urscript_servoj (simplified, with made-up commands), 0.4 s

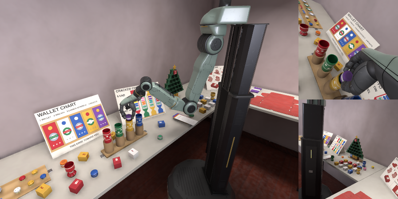R joints -14 9 120 -18 -96 23, 583 81 196, 0 0 -100, 96 -27 0, 30, tips 19 29 149, 32 77 151, 8 79 150, -14 52 67. Torso joints 699. Base. Camera 420 973 727, 2 -91 -42, -100 -1 -2
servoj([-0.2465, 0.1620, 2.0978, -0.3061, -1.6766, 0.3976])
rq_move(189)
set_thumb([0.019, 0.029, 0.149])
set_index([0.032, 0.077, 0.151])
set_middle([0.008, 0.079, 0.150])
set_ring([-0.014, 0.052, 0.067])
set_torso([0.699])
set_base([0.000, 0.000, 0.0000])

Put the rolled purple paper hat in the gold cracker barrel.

servoj([-0.2470, 0.1472, 2.0787, -0.3059, -1.6443, 0.4083])
rq_move(222)
set_thumb([0.022, 0.041, 0.147])
set_index([0.030, 0.069, 0.149])
set_middle([0.008, 0.075, 0.148])
set_ring([-0.014, 0.051, 0.068])
set_base([0.000, 0.000, -0.0001])
